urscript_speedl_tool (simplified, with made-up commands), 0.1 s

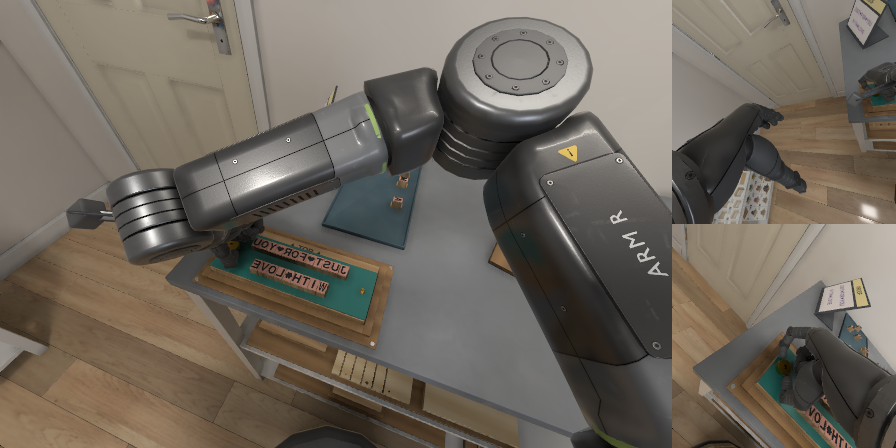R -157 378 268, 0 100 0, 5 0 100, 12, tips 7 28 107, 29 65 108, 7 45 70, -10 42 62, -21 41 57. L -379 129 114, 0 100 0, 20 0 -98, 96, tips 15 12 123, 21 -106 124, 4 -106 125, -13 -107 122, -28 -104 102. Base. Head -12 35. Camera 405, 4 75 66, 100 -5 0

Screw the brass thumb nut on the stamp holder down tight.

right: speedl(in_tool([0.000, 0.000, 0.000, 0.00, 0.00, 0.00]), a=5)
right: rq_move(245)
right: set_thumb([0.023, 0.030, -0.011])
right: set_index([-0.024, -0.036, -0.011])
right: set_middle([0.000, 0.000, 0.000])
right: set_ring([0.000, 0.000, 0.000])
right: set_little([0.000, 0.000, 0.000])
left: speedl(in_tool([0.000, 0.000, 0.000, 0.00, 0.00, 0.00]), a=5)
left: rq_move(0)
left: set_thumb([0.000, 0.000, 0.000])
left: set_index([0.000, 0.000, 0.000])
left: set_middle([0.000, 0.000, 0.000])
left: set_ring([0.000, 0.000, 0.000])
left: set_little([0.000, 0.000, 0.000])
set_base([0.000, 0.000, 0.00])
set_head([0.00, 0.00])
